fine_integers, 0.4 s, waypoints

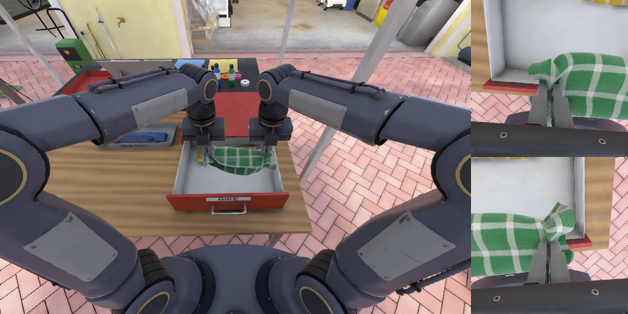R 398 -94 276, 0 -2 -100, 1 -100 2, 2. L 398 86 277, 0 2 -100, 1 -100 -2, 5. Base. Head 0 52. Camera 48 0 693, 62 0 -78, 0 -100 0
39796,-9404,27593,31254,80,73,243,39754,8602,27666,-31183,-131,5,493,0,0,0,-13,8997

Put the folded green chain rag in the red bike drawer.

39309,-9506,23529,31254,152,66,526,39130,8466,23590,-31178,-196,13,0,5,-8,0,-10,8996
